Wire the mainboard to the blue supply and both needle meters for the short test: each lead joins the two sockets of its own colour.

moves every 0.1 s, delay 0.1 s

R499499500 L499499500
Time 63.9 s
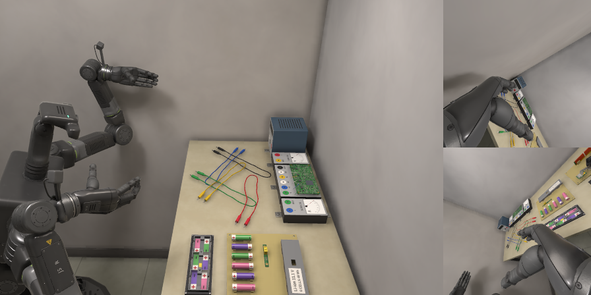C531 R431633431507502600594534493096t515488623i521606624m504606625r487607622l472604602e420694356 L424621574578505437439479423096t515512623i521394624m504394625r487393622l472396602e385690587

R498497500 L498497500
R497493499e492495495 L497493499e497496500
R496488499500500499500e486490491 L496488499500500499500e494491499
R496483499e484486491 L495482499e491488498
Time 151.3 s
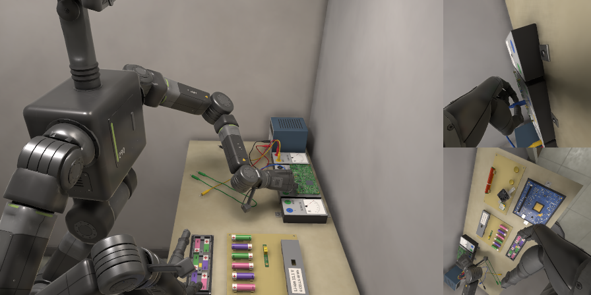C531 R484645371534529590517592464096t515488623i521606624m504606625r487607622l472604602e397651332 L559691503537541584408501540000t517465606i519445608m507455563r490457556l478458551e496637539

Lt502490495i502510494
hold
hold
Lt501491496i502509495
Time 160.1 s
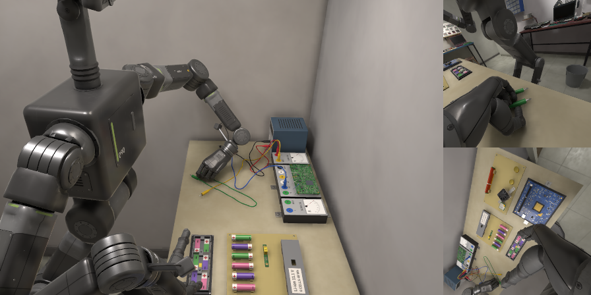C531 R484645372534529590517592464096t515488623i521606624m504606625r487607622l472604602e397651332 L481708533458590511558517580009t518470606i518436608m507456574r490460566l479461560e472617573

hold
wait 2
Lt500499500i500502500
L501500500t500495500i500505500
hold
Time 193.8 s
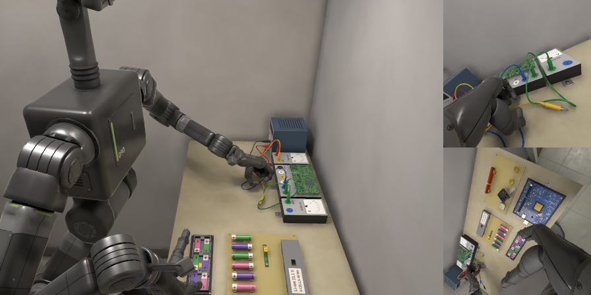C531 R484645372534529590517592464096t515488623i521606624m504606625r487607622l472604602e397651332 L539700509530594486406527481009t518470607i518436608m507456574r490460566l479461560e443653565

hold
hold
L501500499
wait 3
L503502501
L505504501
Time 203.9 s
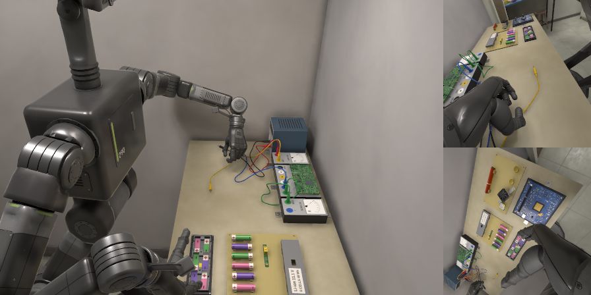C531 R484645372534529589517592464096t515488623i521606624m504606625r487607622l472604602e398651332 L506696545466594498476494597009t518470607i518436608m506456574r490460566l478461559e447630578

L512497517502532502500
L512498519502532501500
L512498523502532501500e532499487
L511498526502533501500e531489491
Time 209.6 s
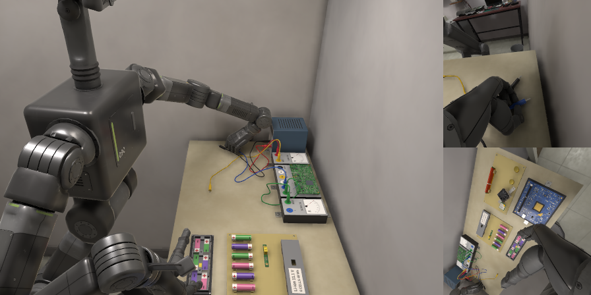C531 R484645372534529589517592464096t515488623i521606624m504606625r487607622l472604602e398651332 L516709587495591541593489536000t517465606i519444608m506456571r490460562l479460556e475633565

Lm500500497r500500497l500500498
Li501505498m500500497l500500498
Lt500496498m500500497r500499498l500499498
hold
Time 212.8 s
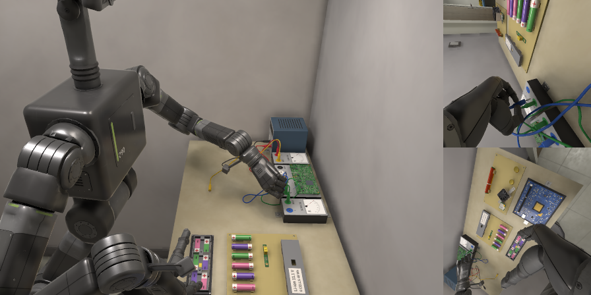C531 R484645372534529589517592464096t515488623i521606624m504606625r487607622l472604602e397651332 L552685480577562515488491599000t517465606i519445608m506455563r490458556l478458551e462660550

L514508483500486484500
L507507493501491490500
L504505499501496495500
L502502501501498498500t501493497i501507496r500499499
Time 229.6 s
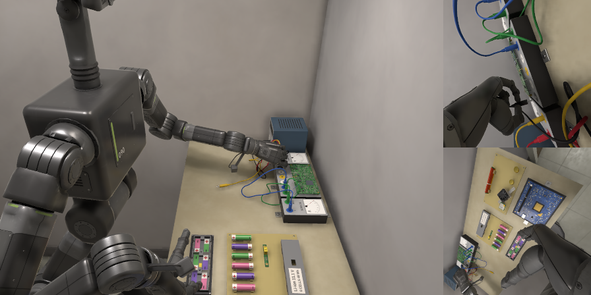C531 R484645372534529590517592464096t515488623i521606624m504606625r487607622l472604602e397651332 L561687535566541563430500572000t518465607i522445608m507455563r490457556l478458551e443663555

Li498505497m500500501l501500500
Li500504498r500500501
Lt500494497
hold
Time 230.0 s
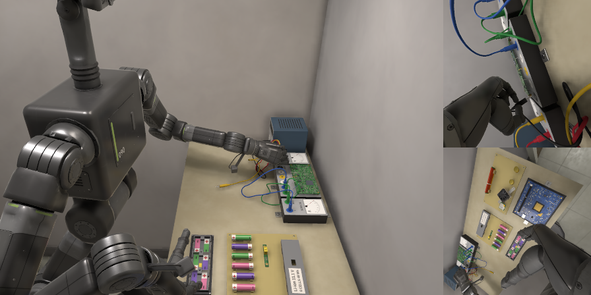C531 R484645372534529590517592464096t515488623i521606624m504606625r487607622l472604602e397651332 L561687535565541564430500572001t520466607i519445608m507455563r490457556l478458551e443663554

L501500501
hold
hold
hold
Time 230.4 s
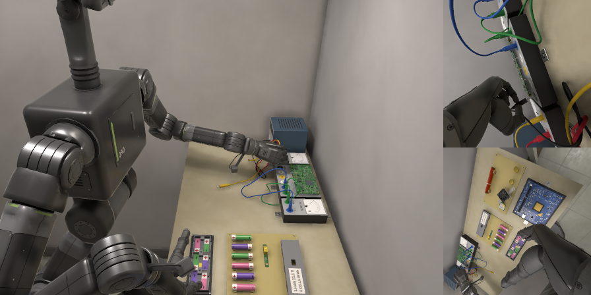C531 R484645372534529590517592464096t515488623i521606624m504606625r487607622l472604602e397651332 L561687535565541564430500572001t519466607i519445608m507455564r490457557l479458551e443663554

hold
hold
L500503499505500497500
L499506497510500495500
L499507497509500496500
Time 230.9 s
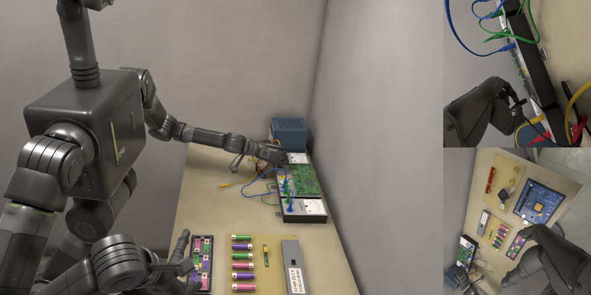C531 R484645372534529590517592464096t515488623i521606624m504606625r487607622l472604602e397651332 L561688535566537565430499572001t519466607i519445608m507455564r490457557l479458551e442664553

L500505499
L500505500501500500500t499495497
L500505500
L500504498
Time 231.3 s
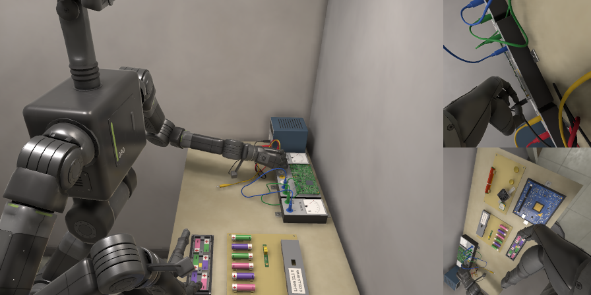C531 R484645372534529590517592464096t515488623i521606624m504606625r487607622l472604602e397651332 L561689535567531567430496571001t519466607i519445608m507455564r490457557l479458551e440667549

L499504497
hold
L500502499t501494498i501506497
Lt501493497i501507496m500500499
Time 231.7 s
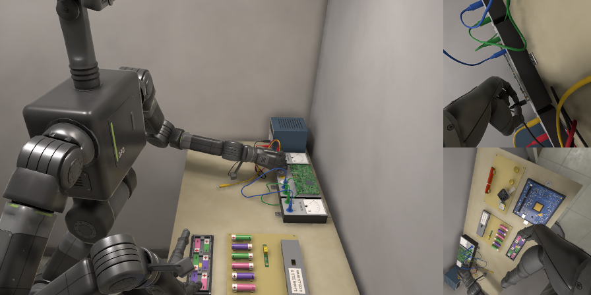C531 R484645371534529590517592464096t515488623i521606624m504606625r487607622l472604602e397651332 L560690534567531567430496572001t518466606i519445608m507455564r490457557l479458551e440668548

Lt501494498i501506497r500500499
Lt501493497i501507496
L501502501t502489495i502510494
L501504501t502484491i503515490m500500501r500500501l500500501
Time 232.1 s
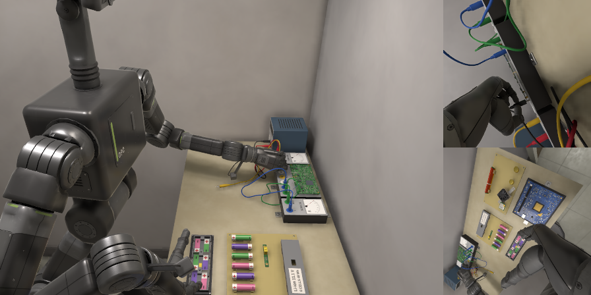C531 R484645371534529590517592464096t515488623i521606624m504606625r487607622l472604602e397651332 L560691534567531567430496572001t517465606i519445609m507455563r490457556l479458551e440668548

L501506502t503482489i504517488r499500500
L501507502m500499500
L500507502t503481489m500500499r500500499l500500499
L500508501
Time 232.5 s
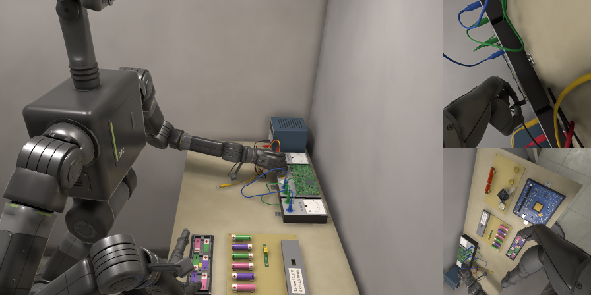C531 R484645371534529590517592464096t515488623i521606624m504606625r487607622l472604602e397651332 L560692534567531567430496572000t517465607i519445608m507455563r489457557l478458552e440668548

L499509502
L499510501
L498511502
L498512501500500501500
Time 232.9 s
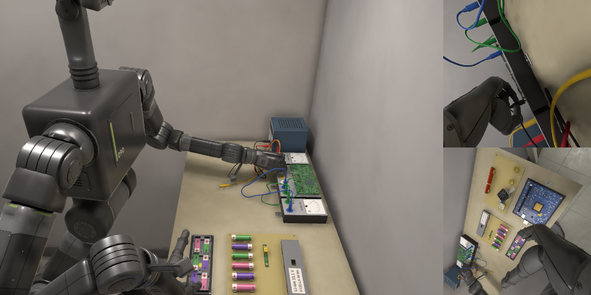C531 R483645371534529590517592464096t515488623i521606624m504606625r487607622l472604602e397651332 L560693534568530567430496572000t516464606i518444609m507455563r490457556l478458551e439669547

L498511501i504518487
L497512501
L501500501500500500500
L501500500500500501500
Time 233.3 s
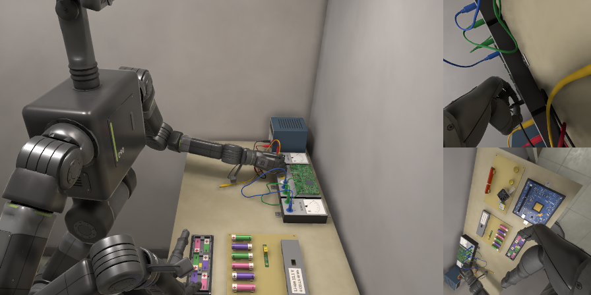C531 R483645371534529590517592464096t515488623i521606624m504606625r487607622l472604602e397651332 L560694535568530567431497572000t515463606i518444609m507455563r490457556l478458551e439669546

hold
hold
hold
hold
L500498499500500501500
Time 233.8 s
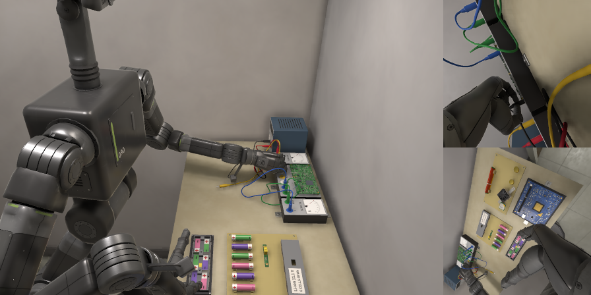C531 R484645371534529590517592464096t515488623i521606624m504606625r487607622l472604602e397651332 L560694535568530567431496572000t516464606i519444609m507455563r490457556l478458551e439669547

L500497499t503487492i503514491
L501496499t501495497i501505497
Lt499500500i500499500
Lt499501500
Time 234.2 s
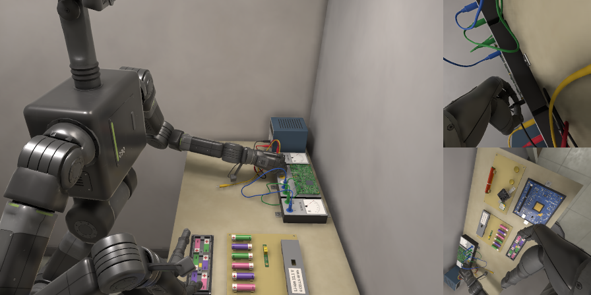C531 R484645372534529590517592464096t515488623i521606624m504606625r487607622l472604602e397651332 L560693534567531567431496572000t517464607i519444609m507455563r490457556l478458551e439669547

Lt500502500i500498500
Lt500503500i500497500
Lt500506500i499493499m500500502r500501501l500501501
Lt500506500i499493499m500501506r500501502
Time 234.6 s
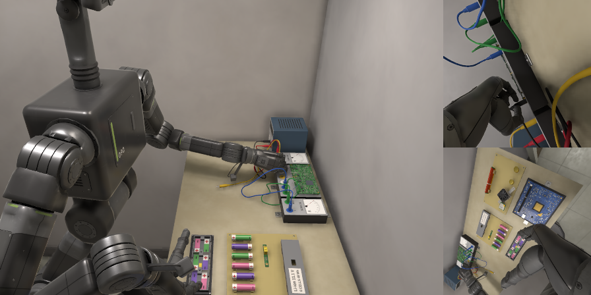C531 R484645371534529590517592464096t515488623i521606624m504606625r487607622l472604602e397651332 L560692534568531567431496572002t517466607i519442609m507455563r490457556l478458551e439669547

Lt500503500m500502507r500502506l500501504
Lt501500500m500501507r500501504
L500500500m500500506r500503504l501501506
L499500499i500501500r500502503
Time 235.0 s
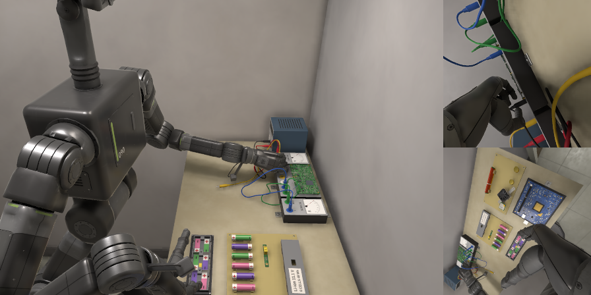C531 R484645372534529590517592464096t515488623i521606624m504606625r487607622l472604602e397651332 L560693534568531567431496572009t517471607i518435608m507457571r490459561l478460555e439668547

L497500497r500501503l501501504
L494497495
L490494493499500501500r500499501
L484489492497501503500r500499501
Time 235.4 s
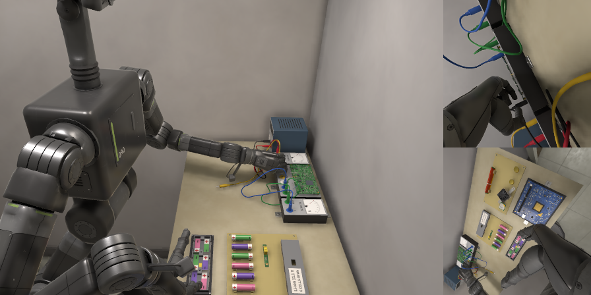C531 R484645372534529590517592464096t515488623i521606624m504606625r487607622l472604602e397651332 L559692533568531567431496572009t517470607i518436608m507457574r490461564l479461559e438669547

L479487493494502506500r500499501
L474487493489504512500r500499501
L471491492484506517500r500500501
L470497492481508522500
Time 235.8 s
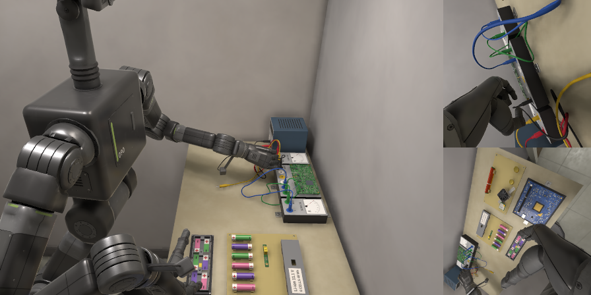C531 R484645371534529590517592464096t515488623i521606624m504606625r487607622l472604602e397651332 L549688530566545560434496575009t517470607i518436608m507457574r490460565l479461559e435663555

L470502492480509524500
L471505493481509525500
L472507493481509526500
L473507493482509526500
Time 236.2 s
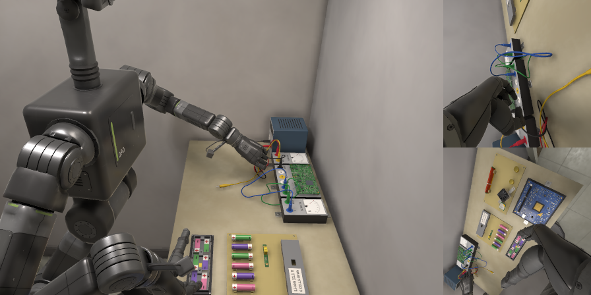C531 R484645372534529590517592464096t515488623i521606624m504606625r487607622l472604602e397651332 L536690525552577538445497583009t517470607i518436608m507457574r490460566l479461559e438643573

L474506494484509526500
L474505494485508526500
L475505495486508526500
L474507494486508527500
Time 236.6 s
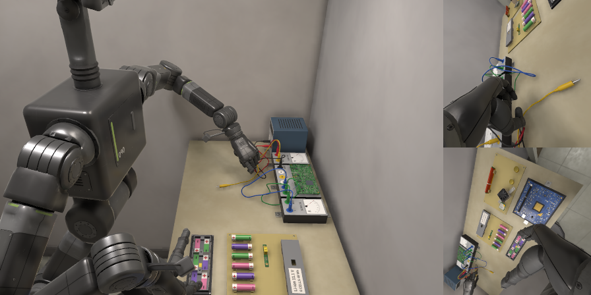C531 R484645372534529589517592464096t515488623i521606624m504606625r487607622l472604602e397651332 L524694522524596515456497590009t517470607i518436608m507457574r490460566l479461559e446621582

L473509492486509528500
L473512491487509529500
L475516492488510529500
L481517494490509527500
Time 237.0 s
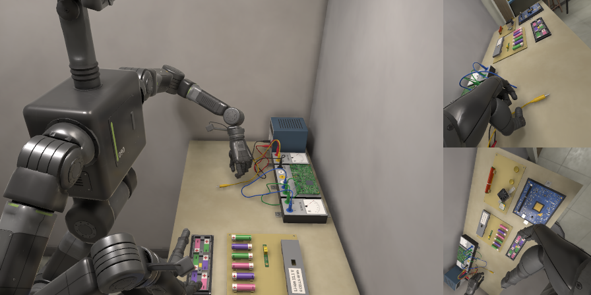C531 R484645372534529590517592464096t515488623i521606624m504606625r487607622l472604602e397651332 L513697519493600499467499594009t517470607i518436608m507457574r490460566l479461559e449625580

L486516495493508523500
L492511497496505516500
L496508498498503509500
hold
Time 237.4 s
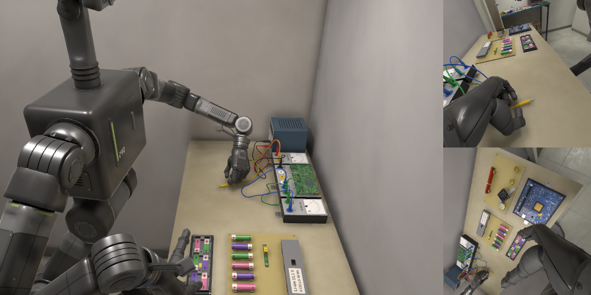C531 R484645372534529589517592464096t515488623i521606624m504606625r487607622l472604602e397651332 L506703517462592491477500597009t517470607i518436608m507457574r490460566l479461559e454637573

hold
hold
L499502498
L497504496501501499500
L496505495
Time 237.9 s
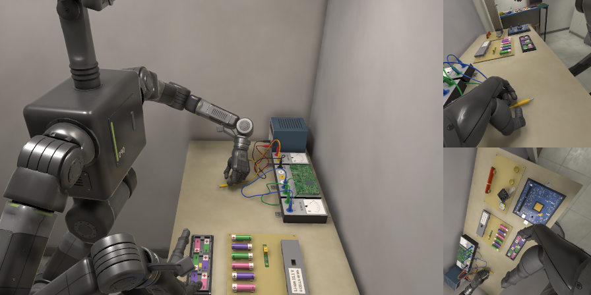C531 R484645372534529589517592464096t515488623i521606624m504606625r487607622l472604602e397651332 L505704517459591491478500598009t517470607i518436608m507457574r490460566l479461559e455639572

L496505495501501499500
L496506497
L497507498
L498507499
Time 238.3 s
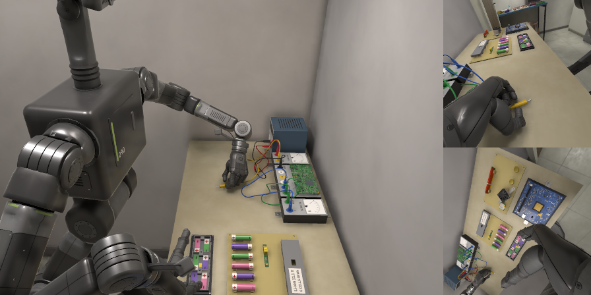C531 R484645372534529590517592464096t515488623i521606624m504606625r487607622l472604602e397651332 L504707515460591492480499598009t517470607i518436608m507457574r490460566l479461559e454640572

L498506499
hold
hold
hold
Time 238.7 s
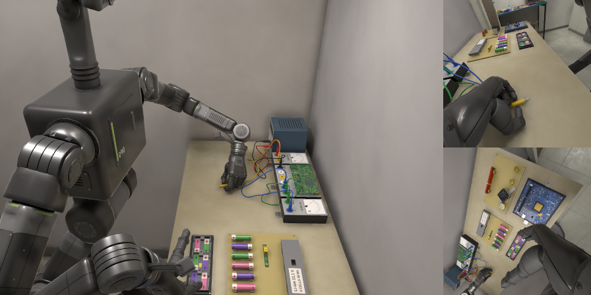C531 R484645372534529590517592464096t515488623i521606624m504606625r487607622l472604602e397651332 L503709515460591492479499598009t517470607i518436608m507457574r490460566l479461559e454640571

L501500500t500495500i501506500
hold
Li501506500
Lt500498500i500506500
Li500501500
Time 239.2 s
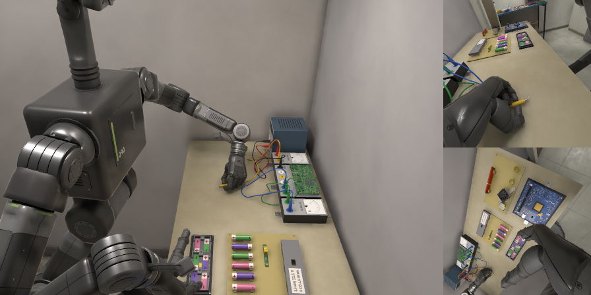C531 R484645372534529590517592464096t515488623i521606624m504606625r487607622l472604602e397651332 L503709515460591492479499598002t517466607i518441608m507457574r490460566l479461559e454641571

L500500500t500501499i500502498
Lt501497497i501505496m500500498r500499498l500500498
Lt501494496i502508495m500500497r500500497l501500497
Lt501493496m500500497r500500497
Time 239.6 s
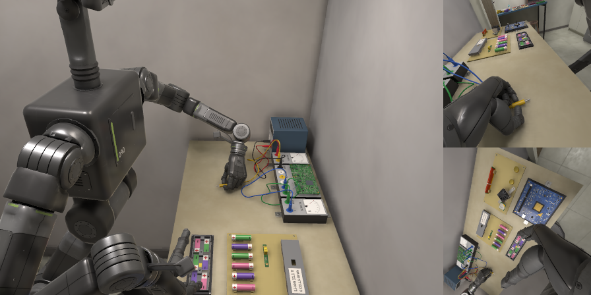C531 R484645372534529590517592464096t515488623i521606624m504606625r487607622l472604602e397651332 L503709515460591492479499598001t517466606i519444607m507456573r490460565l479461559e454641571

Lt501492496i502508496m500500497r500500497l501499497
Lm500500497r500500497
Lm500500497r500500497l500500498
Lt500495498i499506498m500500497r500500497l500500498
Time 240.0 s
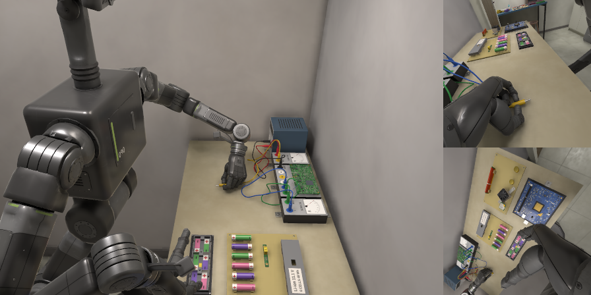C531 R484645372534529590517592464096t515488623i521606624m504606625r487607622l472604602e397651332 L503709515460592492479499598000t518465605i521445607m507456569r490460561l479460555e454641571

Lt500497499i498504499m500500497l500500498
L501495499m500500497r500499498l500499498
L502490500500501499500
L507479500501501496500m500499498r500499499l500499499
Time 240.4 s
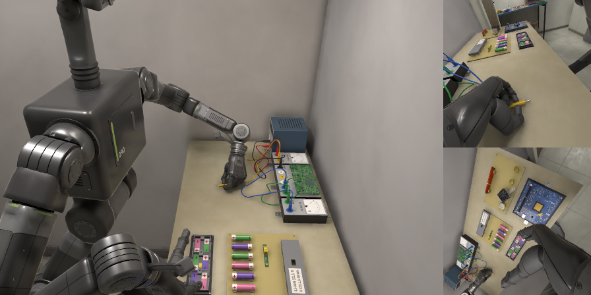C531 R484645372534529590517592464096t515488623i521606624m504606625r487607622l472604602e397651332 L502709515460591492479499598000t518465606i519445608m507456565r490460558l479460553e454640571

L513470501502501491500t500495498i501506497r499499499l500499499
L522463501503502483500
L529462501504504476500r500499499l500499499
L537467501505505470500r500499499
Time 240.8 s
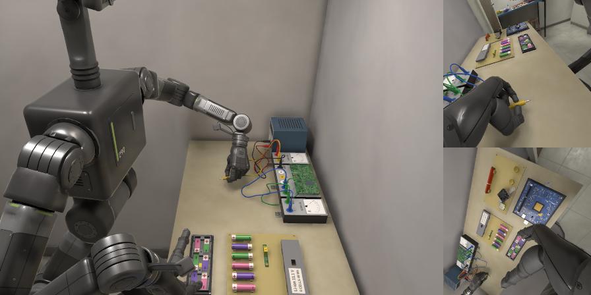C531 R484645372534529590517592464096t515488623i521606624m504606625r487607622l472604602e397651332 L507699515471596495481499598000t517465606i519445608m507455563r490458557l478459552e453634575

L541476502505505468500t501494497i501506497
L544485502504505467500t501493497i501507496r500499499
L544492503504505467500t501492497
L544495503503504467500t501491496i502508495
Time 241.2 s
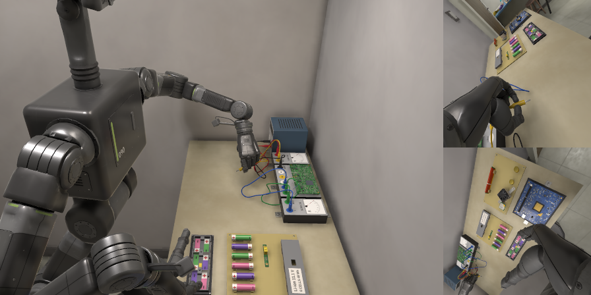C531 R484645372534529590517592464096t515488623i521606624m504606625r487607622l472604602e397651332 L524688516513599502488500599000t517465606i519445608m507455563r490457556l478458551e453629577

L544496503503504467500i502509495
L543497502503505468500t501490495i502510494
L543499502502505467500m500500499
L540501501501505467500
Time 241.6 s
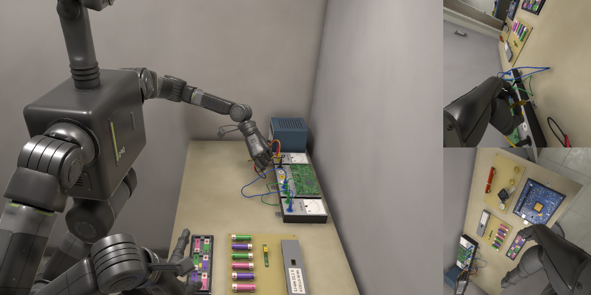C531 R484645372534529590517592464096t515488623i521606624m504606625r487607622l472604602e397651332 L541687517550587503493500600000t518465606i520445608m507455563r490457556l478458551e451634576

L535504500501504467500
L526505499501504471500
L518506499501503476500
L510504499501502484500t501492496i502508495
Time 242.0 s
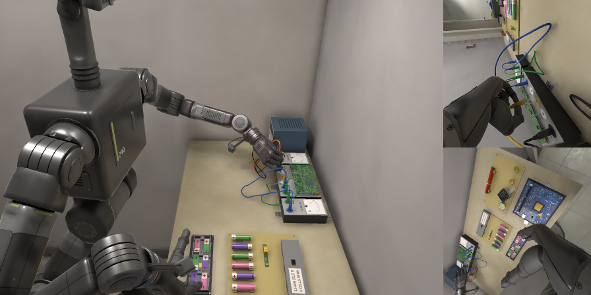C531 R484645372534529589517592464096t515488623i521606624m504606625r487607622l472604602e397651332 L558686517584554499500501600000t518465606i519445608m507455562r490457556l478458551e448647568

L504503499500501492500t501495498i501506497
L502501499t501496498i501505497
L501501499500500499500m500500501
hold
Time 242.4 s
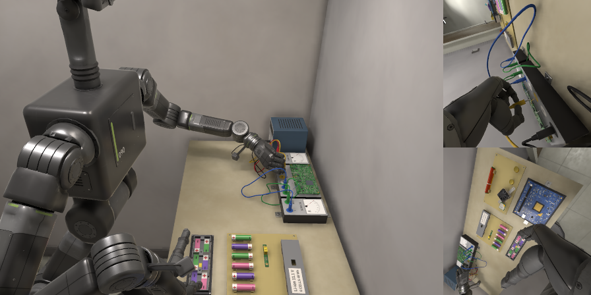C531 R484645372534529590517592464096t515488623i521606624m504606625r487607622l472604602e397651332 L561687517591541498502501600000t518465606i519445608m507455562r490457556l478458551e446655562

Lt500495498r500500501
hold
L500502500500500499500
L499505500500500496500r499500499
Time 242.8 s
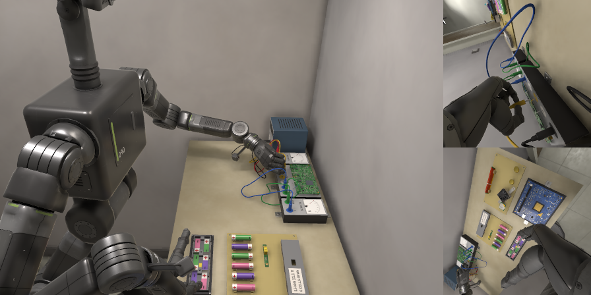C531 R484645372534529590517592464096t515488623i521606624m504606625r487607622l472604602e397651332 L561687517591540498502500600000t518465606i519445608m507455563r490457557l478458551e446656562

L499508500500500495500m500500499
L499508501
L500505500
L501504500
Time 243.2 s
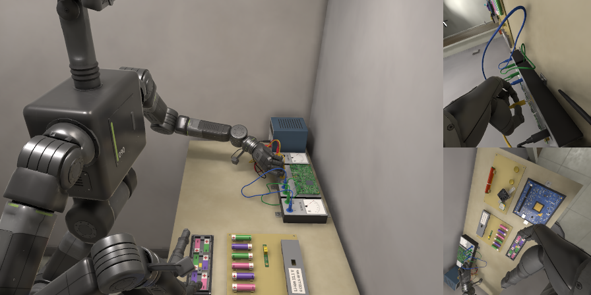C531 R484645372534529590517592464096t515488623i521606624m504606625r487607622l472604602e397651332 L560690517593536498502500600000t518465606i519445608m507455563r489457556l478458551e443660558

L501504500
L500504500
L500503500
hold
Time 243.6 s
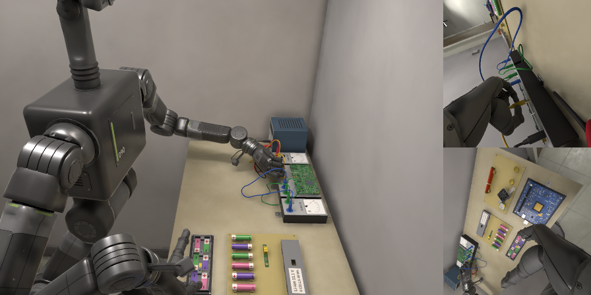C531 R484645372534529590517592464096t515488623i521606624m504606625r487607622l472604602e397651332 L560691517593536498502500600000t518465606i519445608m507455562r489457556l478458551e443661557

Lt501494497i500506496
Lt502493497i501507496
Lt502492496i502508495
L501502500t502489495i502510494m500500501
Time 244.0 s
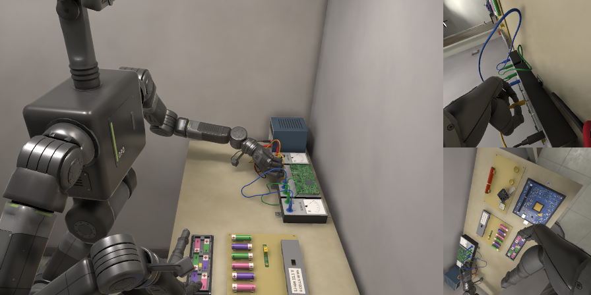C531 R484645372534529590517592464096t515488623i521606624m504606625r487607622l472604602e397651332 L560691517593536498502500600000t517465606i519445608m507455562r489457556l478458551e443661557

L501503500t502484491i502515490
L500505501t502482490i502517488
L500506501
L500506501
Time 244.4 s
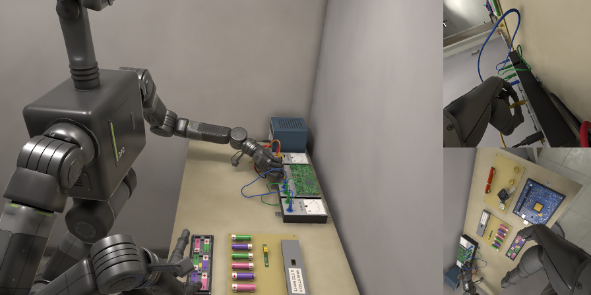C531 R484645372534529590517592464096t515488623i521606624m504606625r487607622l472604602e397651332 L560692517593536498502500600000t518465606i519445608m507455563r489457556l478458551e443661557

L500507501m500500499
L500508501t503483490
L500509502
L500510503
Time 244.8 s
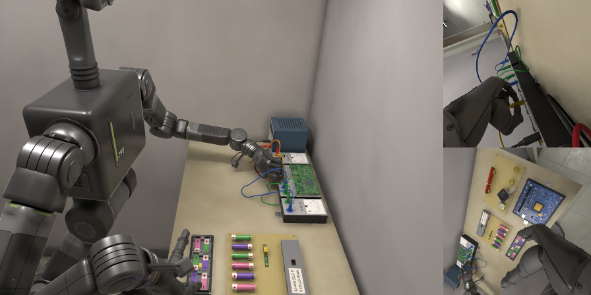C531 R483645371534529590517592464096t515488623i521606624m504606625r487607622l472604602e397651332 L560693517594535498502500600000t516464606i519445609m507455563r489457556l478458551e443662555

L500510503
L499510503
L499511504
L501500501500500500500
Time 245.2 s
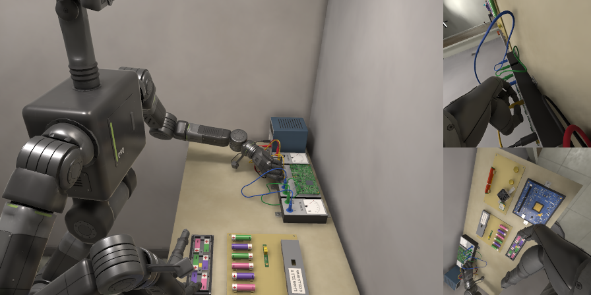C531 R483645371534529590517592464096t515488623i521606624m504606625r487607622l472604602e397651332 L560694517594535498502501600000t516464606i519445609m507455562r489457556l478458551e443663554

L501500500
hold
hold
hold
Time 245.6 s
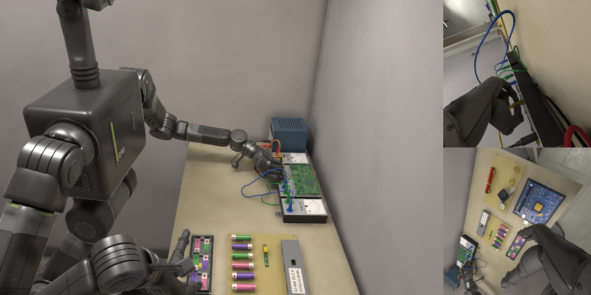C531 R484645372534529590517592464096t515488623i521606624m504606625r487607622l472604602e398651332 L560694517594535498502501600000t517464606i519445609m507455562r489457556l478458551e442663554

hold
L500499500501500501500
L500497500t502487493i503514491
Lt501495498i501505498
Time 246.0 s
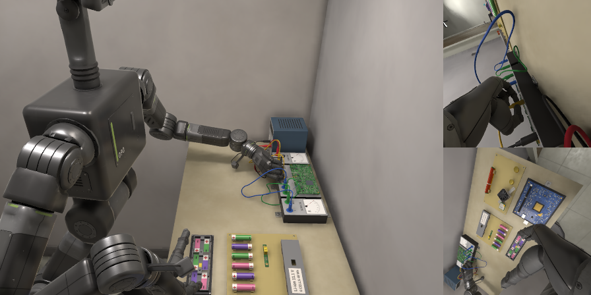C531 R484645371534529590517592464096t515488623i521606624m504606625r487607622l472604602e397651332 L560694517594535498502501600000t517464606i519445609m507455562r489457556l478458551e443663555

L500497500t500501500i501499500
Li500498500
Lt500502500i500498500
Lt499502500i499498500
